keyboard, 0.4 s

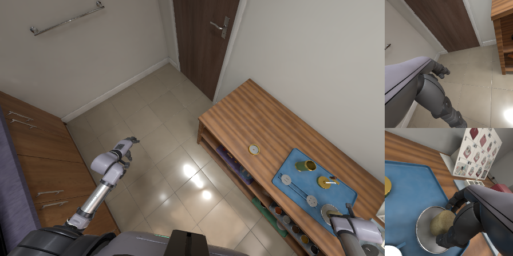R 804 830 -200, 0 100 0, 99 0 -16, 59, tips 15 10 125, 24 84 125, 5 84 125, -11 40 66, -27 37 59. L -354 771 157, 0 100 0, -16 0 -99, 96, tips 15 12 123, 26 -105 124, 5 -106 125, -16 -106 122, -40 -102 103. Base. Camera 888, 0 93 36, 100 0 0

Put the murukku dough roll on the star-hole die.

R> q1 x10 thumb 0 4 0 index 0 -6 0 middle 0 -7 0
